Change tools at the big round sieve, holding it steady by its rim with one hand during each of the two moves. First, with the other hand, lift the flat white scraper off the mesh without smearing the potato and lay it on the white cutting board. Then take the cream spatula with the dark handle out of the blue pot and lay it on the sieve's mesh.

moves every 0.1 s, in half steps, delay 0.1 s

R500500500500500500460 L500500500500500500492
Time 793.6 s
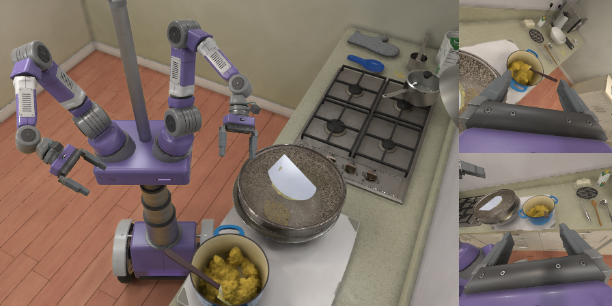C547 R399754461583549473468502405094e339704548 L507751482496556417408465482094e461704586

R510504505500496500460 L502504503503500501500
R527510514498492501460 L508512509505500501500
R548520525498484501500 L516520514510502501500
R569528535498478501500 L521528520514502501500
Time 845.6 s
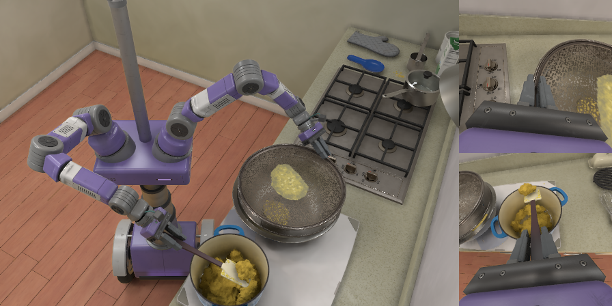C547 R463796431573563474467501406025e355745480 L597811537556557440427500432011e516724550

R512492528495488477500
R509494518497494483500
R505496509498496492500
hold
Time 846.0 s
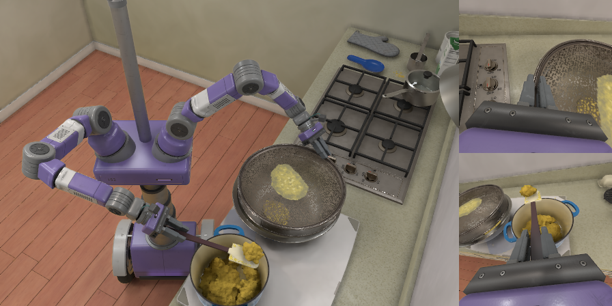C547 R466794437585548479475501403025e348752479 L597811537556557440427500432011e516724550

R500500500
hold
hold
hold
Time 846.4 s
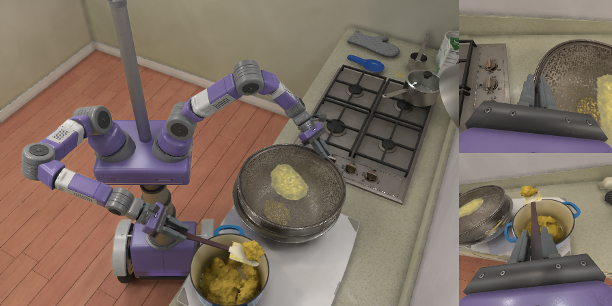C547 R466794437585548479476501403025e348753479 L597811537556557440427500432011e516724550

hold
hold
R514498515501498497500
R532496530
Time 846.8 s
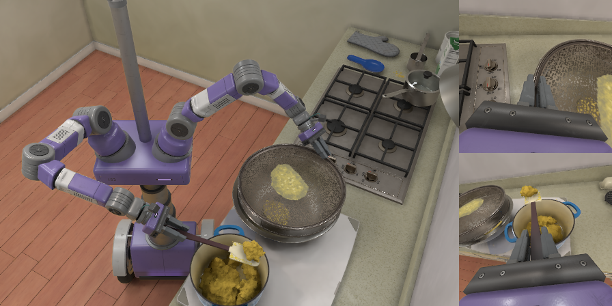C547 R466794437585548479476501403025e348753479 L597811537556557440427500432011e516724550

R553494548498494497500
R565494561498492497500
R573494570500492496500
R575492573500492496500
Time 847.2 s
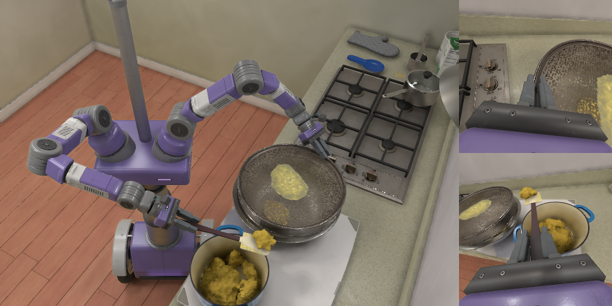C547 R476794447587547483480501402025e357746480 L597811537556557440427500432011e516724550

R577494572500492496500
R577496572500492496500
R576498571498492497500e588460537
R576498571498492497500e586472537
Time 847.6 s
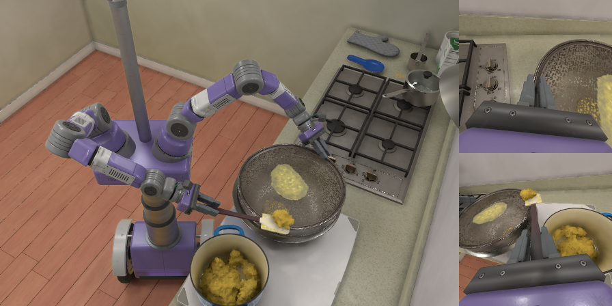C547 R493793463589545488486501401025e376732487 L597811537556557440427500432011e516724550

R576502571500494496500e586478541
R576502571501494497500
R576506571501496497500
R578508570500496496500
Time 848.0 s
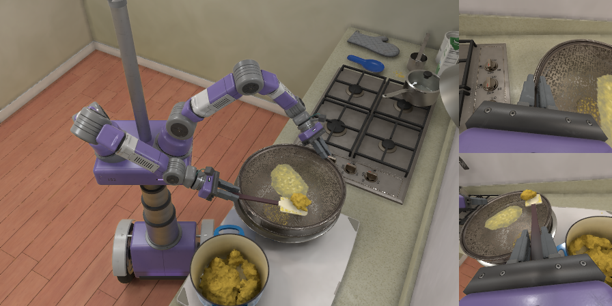C547 R512793480590543493491501400025e399727498 L597811537556557440427500432011e516724550

R578508570500496496500
R575508569
R575508569500496496500
R571512567
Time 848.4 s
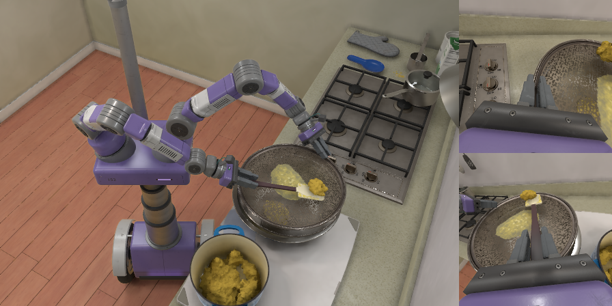C547 R527795493591542495493501400025e412728506 L597811537556557440427500432011e516724550

R554522549500496496500e556522546
R537528534499498494500e543522532
R520532518e530524515
R511532510500500493500e521522508
